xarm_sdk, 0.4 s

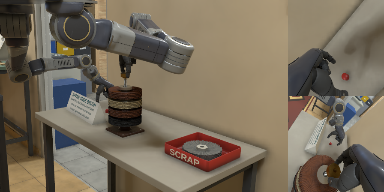R 469 77 248, 1 0 -100, 29 96 0, 19, tips 15 24 124, 15 69 125, 7 45 62, -10 43 56, -22 42 51. L 562 352 52, 0 0 -100, -95 32 0, 52, tips 15 -1 124, 15 -92 125, 6 -43 75, -10 -40 66, -21 -40 59. Base. Camera -326 -976 473, 63 74 -23, 76 -64 2
right.set_servo_cartesian([468.6, 76.6, 247.8, 179.8, 0.3, 163.3])
right.set_gripper_position(164)
right.move_thumb(14.6, 23.5, 124.5)
right.move_index(14.9, 68.7, 125.4)
right.move_middle(6.6, 45.3, 62.3)
right.move_ring(-10.1, 43.4, 55.8)
right.move_little(-21.8, 41.8, 51.2)
left.set_servo_cartesian([562.4, 352.1, 52.1, -179.7, 0.0, -108.5])
left.set_gripper_position(458)
left.move_thumb(15.2, -1.0, 124.1)
left.move_index(14.6, -92.2, 125.3)
left.move_middle(6.4, -43.1, 74.5)
left.move_ring(-9.8, -39.9, 66.0)
left.move_little(-21.1, -39.5, 59.3)
base.move(0.0, 0.0, 0.0)

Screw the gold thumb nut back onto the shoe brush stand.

right.set_servo_cartesian([468.3, 77.0, 237.6, 179.8, 0.3, 163.3])
right.set_gripper_position(30)
right.move_thumb(15.6, 36.4, 121.6)
right.move_index(16.7, 55.6, 122.3)
right.move_middle(6.7, 44.5, 62.8)
right.move_ring(-10.2, 43.7, 55.6)
right.move_little(-21.3, 41.3, 51.6)
left.set_servo_cartesian([562.3, 351.9, 52.2, -179.8, -0.1, -108.5])
left.move_thumb(15.3, -1.0, 124.1)
left.move_index(14.7, -92.8, 125.4)
left.move_middle(6.4, -43.1, 74.6)
left.move_ring(-9.9, -39.8, 66.1)
left.move_little(-20.8, -39.5, 59.3)
base.move(0.1, 0.0, 0.0)
